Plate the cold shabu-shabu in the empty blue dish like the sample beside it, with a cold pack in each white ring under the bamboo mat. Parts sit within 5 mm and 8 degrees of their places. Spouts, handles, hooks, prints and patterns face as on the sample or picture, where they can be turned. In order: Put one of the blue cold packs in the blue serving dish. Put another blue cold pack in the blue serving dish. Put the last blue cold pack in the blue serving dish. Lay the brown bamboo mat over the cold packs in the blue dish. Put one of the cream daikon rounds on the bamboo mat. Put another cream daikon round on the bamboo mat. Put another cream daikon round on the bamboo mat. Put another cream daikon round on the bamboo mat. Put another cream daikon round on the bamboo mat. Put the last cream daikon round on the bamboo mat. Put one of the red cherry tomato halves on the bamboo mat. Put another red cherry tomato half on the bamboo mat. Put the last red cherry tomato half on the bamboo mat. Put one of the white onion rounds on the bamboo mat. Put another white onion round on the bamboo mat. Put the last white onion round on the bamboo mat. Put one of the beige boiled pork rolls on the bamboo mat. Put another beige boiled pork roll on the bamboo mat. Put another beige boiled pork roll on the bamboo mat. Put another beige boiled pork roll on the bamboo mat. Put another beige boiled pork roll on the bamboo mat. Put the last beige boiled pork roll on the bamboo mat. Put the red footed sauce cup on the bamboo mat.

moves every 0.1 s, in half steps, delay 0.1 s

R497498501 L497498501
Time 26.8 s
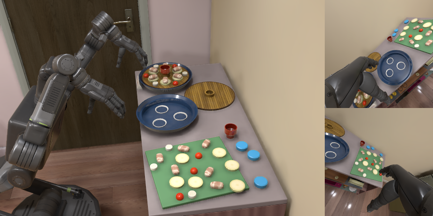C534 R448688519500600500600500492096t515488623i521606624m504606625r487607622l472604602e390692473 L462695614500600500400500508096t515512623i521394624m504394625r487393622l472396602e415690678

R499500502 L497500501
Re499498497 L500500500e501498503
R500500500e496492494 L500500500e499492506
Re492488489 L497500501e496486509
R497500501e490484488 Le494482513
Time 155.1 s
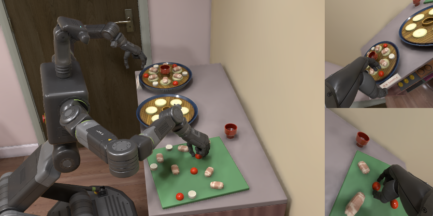C534 R530756534500600500600500492015t515526624i515569625m506543574r490540566l478539560e466697467 L459733682500600500400500495062t515492624i524415626m506414626r490460566l478461560e367702718

Rt500502500i500498500m500500499r500500499l501500499
Rm500500498r500500498l501500498
R500484500t500503499i500498499r500500497
R500470500m500500498l500500498
R500466500i500497500r500501498
R497474501
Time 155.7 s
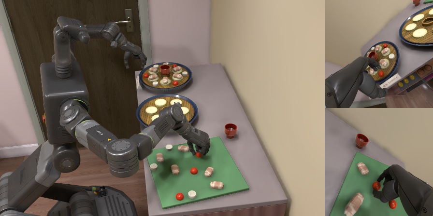C534 R530752534500600500600500492013t515528624i515568625m506544572r490540563l479539557e465696467 L459733682500600500400500495062t515492624i524415626m506414626r490460566l478461560e367702718

R497482501m500500499
hold
hold
hold
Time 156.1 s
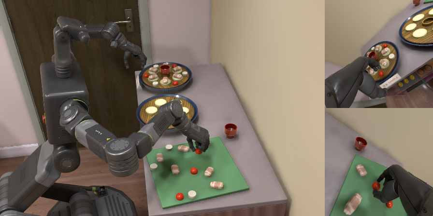C534 R530749534500600500600500492013t515528624i515567626m506543570r490541563l479539557e465695467 L459733682500600500400500495062t515492624i524415626m506414626r490460566l478461560e367702718

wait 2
R496486504
R488474514
R471472541
R454480564e526468529
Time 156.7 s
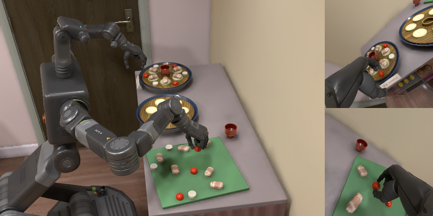C534 R527746538500600500600500491013t515528624i515567626m506543570r490541563l479539557e467693469 L459733682500600500400500495062t515492624i524415626m506414626r490460566l478461560e367702718

R442488581
R437494585
R436498589
R437498587
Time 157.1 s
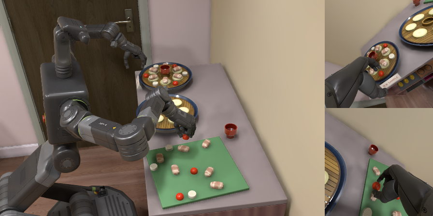C534 R515744555500600499600500491013t515528624i515567626m506543570r490541563l479539557e476686480 L459733682500600500400500495062t515492624i524415626m506414626r490460566l478461560e368702718

R437498585e547464584
R438500583e544464587
R440504580e540470594
R446512572502500501500e534482589
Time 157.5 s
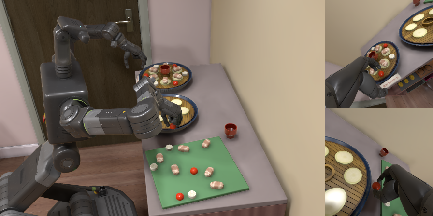C534 R502745573500600499600500491013t515528624i515567626m506543570r490541563l479539557e485679498 L459734682500600500400500495062t515492624i524415626m506414626r490460566l478461560e367702718

R462520550
R478526527
R491522509
R497514501
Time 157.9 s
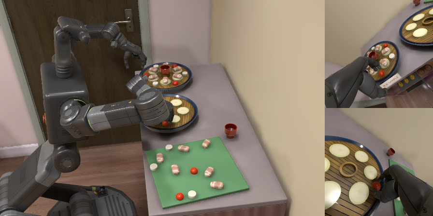C534 R496749581500600500600500491013t515528624i515567626m506543570r490541563l479539557e489679508 L459734682500600500400500495062t515492624i524415626m506414626r490460566l478461560e368702718

hold
R498500499
hold
hold
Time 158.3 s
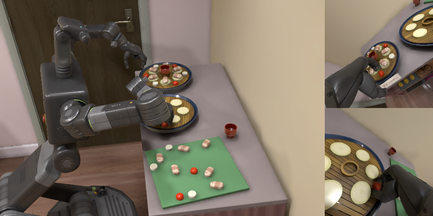C534 R496751581500600500600500491013t515528624i515567626m506543570r490541563l479539557e490680509 L459734682500600500400500495062t515492624i524415626m506414626r490460566l478461560e368702718

hold
hold
R500498496
hold
R500498496
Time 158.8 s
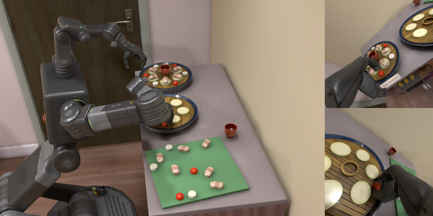C534 R496751581500600500600500491013t515528624i515567626m506543570r490541563l479539557e489680509 L459734682500600500400500495062t515492624i524415626m506414626r490460566l478461560e368702718

hold
hold
hold
Ri500498499
Rt500498500i500501499m500500502r500500501l500500501
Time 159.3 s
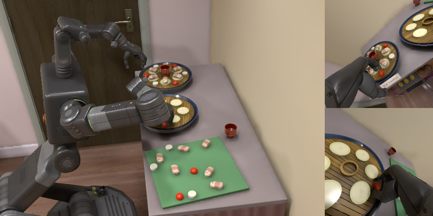C534 R496750581500600500600500491013t515528624i515567626m506543570r490541563l479539557e489680509 L459734682500600500400500495062t515492624i524415626m506414626r490460566l478461560e368702718

Rt500494501i500505500r500500502l500500502
Rt500493500i500506500m500500502
Rm500500502r500500502l500500502
Rm500500502
